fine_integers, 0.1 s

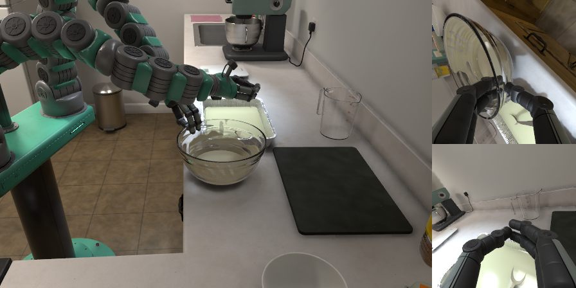R 847 69 197, 59 77 -23, 72 -64 -28, 0, tips 0 5 141, 12 16 147, -12 16 146. L 701 -59 96, 60 -29 -75, -59 47 -66, 1, tips 0 8 144, 12 -9 147, -12 -9 146. Camera 996 -954 597, -21 84 -51, 97 25 2
84682,6941,19727,-19361,-6227,-13176,0,0,496,14054,1152,1633,14653,-1151,1600,14648,70150,-5928,9626,-11841,23072,-7947,54,0,839,14444,1151,-948,14670,-1152,-901,14624

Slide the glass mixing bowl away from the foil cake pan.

84680,6929,19724,-19360,-6220,-13178,0,0,527,14035,1152,1670,14664,-1151,1596,14628,70127,-5875,9734,-11826,22994,-8033,0,0,-735,13802,1151,1648,13075,-1151,1755,12884
